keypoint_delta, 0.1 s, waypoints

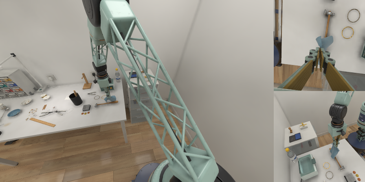R -293 673 667, 0 100 1, -19 -1 98, 2. Camera 829, 0 67 74, 100 0 0

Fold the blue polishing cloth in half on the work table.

R511523431502499502502499493
